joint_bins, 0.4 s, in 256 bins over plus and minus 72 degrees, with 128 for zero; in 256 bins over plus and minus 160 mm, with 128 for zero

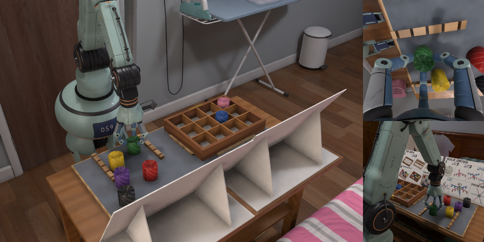R joints 7 9 128 2 34 29, 340 -46 71, 0 0 -100, 79 -61 0, 45, tips 0 -31 146, 26 15 146, -26 15 146. Torso joints 221. Base. Camera 1299 -524 869, -67 48 -56, 59 80 -1

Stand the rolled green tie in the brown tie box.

128 124 127 128 133 128 52 128 128 128 128 128 128 128 128 128 128 128 128 128
